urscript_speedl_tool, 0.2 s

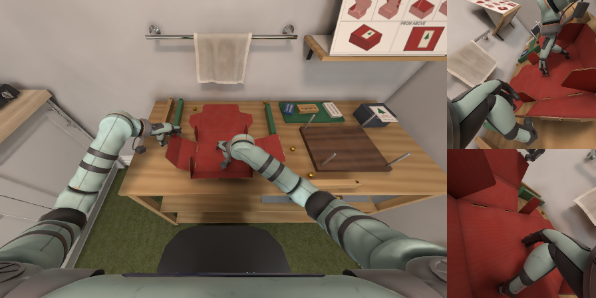R 1 571 369, -1 100 2, -52 -3 85, 81, tips 14 -8 102, 18 89 104, 4 89 105. L -205 473 382, 12 99 11, -74 17 -66, 26, tips 14 -13 90, 13 -67 92, 5 -37 62. Base. Head 0 50. Camera 583, 0 82 58, 100 0 0

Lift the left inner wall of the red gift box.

speedl(in_tool([0.000, 0.000, 0.000, 0.00, 0.00, 0.00]), a=5) # right
rq_move(0) # right
set_thumb([0.000, 0.000, 0.000]) # right
set_index([0.000, 0.000, 0.000]) # right
set_middle([0.001, 0.006, 0.004]) # right
speedl(in_tool([0.065, -0.090, -0.049, 0.00, -0.04, -0.22]), a=5) # left
rq_move(174) # left
set_thumb([0.000, 0.000, 0.000]) # left
set_index([0.000, 0.000, 0.000]) # left
set_middle([0.000, 0.000, 0.000]) # left
set_base([0.000, 0.000, 0.00])
set_head([0.00, 0.00])
